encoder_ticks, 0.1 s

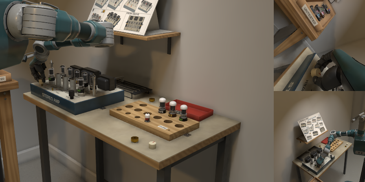R joints 77 9 -100 95 45 -50 26, 495 197 890, 27 -10 -96, 33 94 0, 17, tips 15 30 124, 24 62 125, 7 62 125, -10 42 56, -20 38 54. Torso joints 727. Base. Camera -825 -877 1361, 87 38 -31, 40 -92 1
2924,2152,906,3126,2556,1477,2344,17,15,30,124,24,62,125,7,62,125,-10,42,56,-20,38,54,727,0,0,2048

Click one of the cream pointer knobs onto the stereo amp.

2921,2151,905,3122,2554,1480,2344,3,18,57,114,21,47,120,6,49,119,-11,42,56,-19,38,54,727,0,0,2048
